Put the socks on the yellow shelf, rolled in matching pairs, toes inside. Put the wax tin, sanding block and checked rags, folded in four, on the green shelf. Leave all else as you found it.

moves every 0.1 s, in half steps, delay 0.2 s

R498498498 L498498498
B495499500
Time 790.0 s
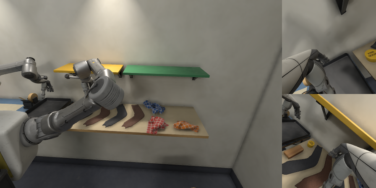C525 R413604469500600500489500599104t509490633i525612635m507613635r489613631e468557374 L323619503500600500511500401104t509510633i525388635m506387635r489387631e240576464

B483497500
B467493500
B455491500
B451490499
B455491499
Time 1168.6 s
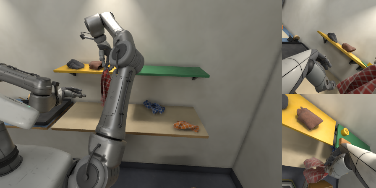C525 R451555452502592461546534582000t518545633i525558636m507560635r489553631e487527384 L418585434571534562566500424045t514480634i525419636m507419635r489418632e322547403

Rt501513495 L531488507497484505500t500500501i500501500r500501500
Rt501513495 L541488511495478505500t500499500i500502500m500502500r500501500
Rt501513495 L545486511495476505500t500492498i500505499e587474504
Rt501513495 L546486514495478505500t500498500i500501500m500501500e586462490
Rt501513495 L542488515495482503500m500501500e576462481
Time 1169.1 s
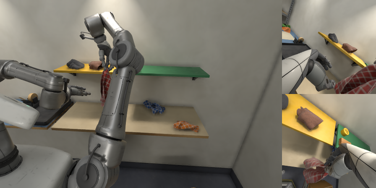C525 R452555452502592461546534582000t518545633i525558636m507560635r489553631e487527384 L424584437561538569575500434039t514477634i525423635m507422635r489422632e334544405

Rt501513495 L537490516497486504500e561470482
Rt501513495 L531494519498492502500t500501500e543484489
Rt501513495 L526500522
Rt501513495 L521504525
Rt501513495 L520508529
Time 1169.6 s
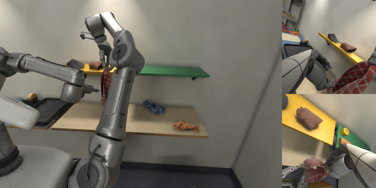C525 R452555452502592461546534582000t518545633i525558636m507560635r489553631e487527384 L435582443551543575583500444036t514475634i525423635m506423635r489422632e353536401

Rt501513495 L520508529
Rt501513495 L519508526
Rt501513495 L514506521
Rt501513495 L511506517
Rt501513495
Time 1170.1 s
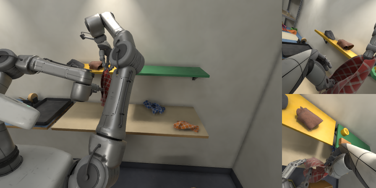C525 R452555452502592461546534582000t518545633i525558636m507560635r489553631e487527384 L440584451551543575583500444036t514475634i525423635m506423635r489422632e357539404

Rt501513495 L500500502
Rt501513495 L498498498
Rt501513495
Rt501513495
Rt501513495
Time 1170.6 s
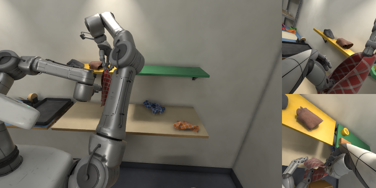C525 R452555452502592461546534582000t518545633i525558636m507560635r489553631e487527384 L441585452551542575583500444036t514475634i525423635m506423635r489422632e358540405

Rt501513495
Rt501513495 L496496497
Rt501513495
Rt501513495
Rt501513495
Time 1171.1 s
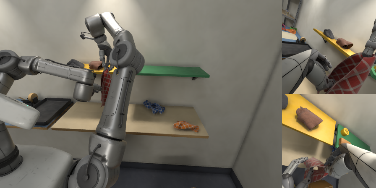C525 R452555452502592461546534582000t518545633i525558636m507560635r489553631e487527384 L441585452551542575583500444036t514475634i525423635m506423635r489422632e358540405

Rt501513495
Rt501513495
Rt501513495
Rt501513495
Rt501513495
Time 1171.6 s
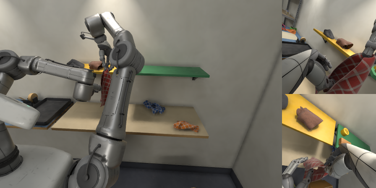C525 R452555452502592461546534582000t518545633i525558636m507560635r489553631e487527384 L441585452551542575583500444036t514475634i525423635m506423635r489422632e358540405

Rt501513495
Rt501513495
Rt501513495
Rt501513495
Rt501513495
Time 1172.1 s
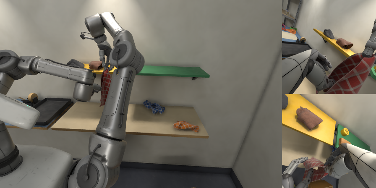C525 R452555452502592461546534582000t518545633i525558636m507560635r489553631e487527384 L441585452551542575583500444036t514475634i525423635m506423635r489422632e358540405

Rt501513495
Rt501513495
Rt501513495
Rt501513495
Rt501513495
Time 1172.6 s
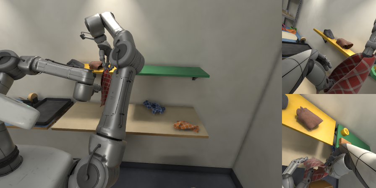C525 R452555452502592461546534582000t518545633i525558636m507560635r489553631e487527384 L441585452551542575583500444036t514475634i525423635m506423635r489422632e358540405

Rt501513495
Rt501513495
Rt501513495
Rt501513495
Rt501513495 L498502498
Rt501513495 L496508497
Rt501513495 L494516499
Rt501513495 L494522499
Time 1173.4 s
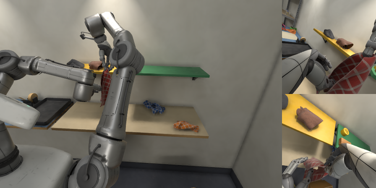C525 R452555452502592461546534582000t518545633i525558636m507560635r489553631e487527384 L441586452551542575583500444036t514475634i525423635m506423635r489422632e358540405

Rt501513495 L492528498
Rt501513495 L492530498
Rt501513495 L492530498
Rt501513495 L492530498
Rt501513495 L492528498
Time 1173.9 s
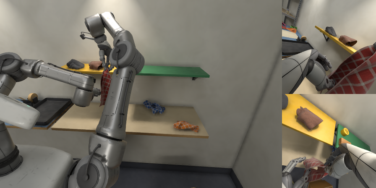C525 R452555452502592461546534582000t518545633i525558636m507560635r489553631e487527384 L439593452551542575583500444036t514475634i525423635m506423635r489422632e358543407

Rt501513495 L494520499
Rt501513495 L496512499
Rt501513495
Rt501513495 L498500498
Rt501513495
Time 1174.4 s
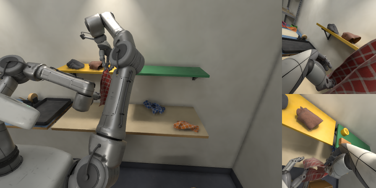C525 R452555452502592461546534582000t518545633i525558636m507560635r489553631e487527384 L438598452551542575583500444036t514475634i525423635m506423635r489422632e358546409

Rt501513495
Rt501513495
Rt501513495
Rt501513495
Rt501513495
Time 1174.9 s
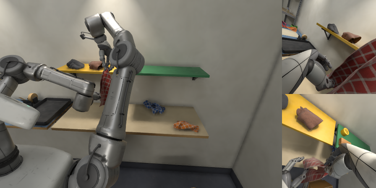C525 R452555452502592461546534582000t518545633i525558636m507560635r489553631e487527384 L438598452551542575583500444036t514475634i525423635m506423635r489422632e358546409

Rt501513495 Lt500499500i500501500r500501500
Rt501513495 Lt501496500i500504500m500504500r500505500
Rt501513495 Lt501495500i500505500m500505500r500506500
Rt501513495 L499498496t501495500i500505500m500505500r500506500
Rt501513495 Lt501496500i500505500m500505500r500506500
Rt501513495 Lt501496500i500505500m500505500r500506500
Rt501513495 Lt501496500i500505500m500505500r500506500
